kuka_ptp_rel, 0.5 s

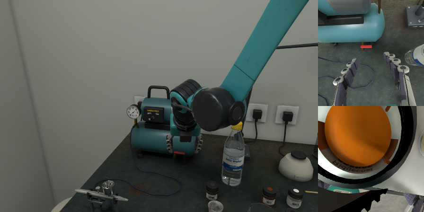R joints 0 24 103 0 90 0, 592 -177 362, 0 0 -100, 0 -100 0, 116. L joints 49 43 152 21 66 -42, 486 580 119, 51 10 -85, 20 -98 1, 70. Torso joints 224. Camera -148 483 490, 91 26 -33, 26 -96 -2

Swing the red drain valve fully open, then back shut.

R: PTP_REL {A1 -0.02, A2 0.12, A3 -0.02, A4 -0.01, A5 0.02, A6 0.03}
L: PTP_REL {A1 5.71, A2 -12.03, A3 -10.72, A4 2.23, A5 1.91, A6 -6.08}
L: GRIP(116.0)
